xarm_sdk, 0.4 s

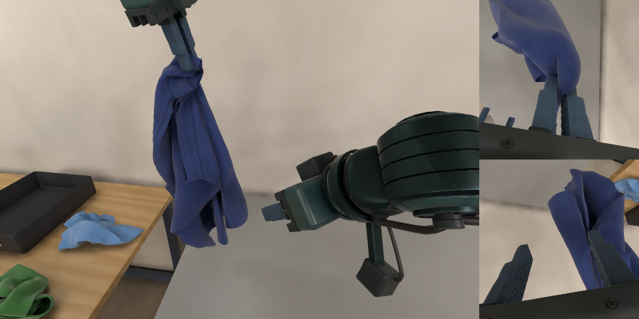R 403 -19 601, 59 40 -71, -59 80 -4, 60. L 522 162 792, 32 -17 -93, 86 -36 37, 7. Base. Head 9 29. Camera 120 14 831, 87 13 -48, 15 -99 0
right.set_servo_cartesian([402.6, -18.8, 600.8, -176.7, 44.9, -141.3])
right.set_gripper_position(461)
left.set_servo_cartesian([521.7, 161.9, 791.8, 158.6, 1.8, 66.7])
left.set_gripper_position(50)
base.move(0.0, 0.0, 0.0)
head.move(8.6, 28.6)

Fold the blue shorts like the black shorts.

right.set_servo_cartesian([403.8, 11.5, 613.7, -176.9, 51.4, -143.1])
left.set_servo_cartesian([520.9, 169.7, 808.1, 155.7, 7.7, 80.2])
left.set_gripper_position(41)
base.move(-0.1, -0.1, 0.0)
